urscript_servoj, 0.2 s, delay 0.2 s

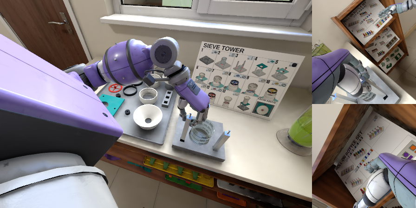R joints -38 16 4 130 66 41 43, 264 -315 94, 98 21 0, 21 -98 0, 96, tips 15 -12 123, 21 106 124, 4 106 125, -13 107 122. L joints 58 64 -22 129 93 -76 -25, 388 177 170, 1 -2 -100, -28 96 -3, 11, tips 16 -33 125, 23 -60 126, 7 -59 126, -10 -43 56. Torso joints 398. Base. Head 50 46. Camera 149 61 499, 45 53 -72, 76 -65 0
servoj([-0.6596, 0.2745, 0.0775, 2.2677, 1.1588, 0.7163, 0.7505]) # right
rq_move(0) # right
set_thumb([0.015, -0.012, 0.123]) # right
set_index([0.021, 0.106, 0.124]) # right
set_middle([0.004, 0.106, 0.125]) # right
set_ring([-0.013, 0.107, 0.122]) # right
servoj([1.0082, 1.1124, -0.3885, 2.2455, 1.6248, -1.3240, -0.4324]) # left
rq_move(225) # left
set_thumb([0.016, -0.033, 0.125]) # left
set_index([0.023, -0.060, 0.126]) # left
set_middle([0.007, -0.059, 0.126]) # left
set_ring([-0.010, -0.043, 0.056]) # left
set_torso([0.398])
set_base([0.000, 0.000, 0.0000])
set_head([0.8688, 0.8089])

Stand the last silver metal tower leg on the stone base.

servoj([-0.6599, 0.2748, 0.0772, 2.2674, 1.1582, 0.7171, 0.7512]) # right
servoj([0.9773, 1.1246, -0.3854, 2.2622, 1.5830, -1.2874, -0.3848]) # left
rq_move(255) # left
set_thumb([0.016, -0.045, 0.121]) # left
set_index([0.022, -0.054, 0.124]) # left
set_middle([0.006, -0.052, 0.123]) # left
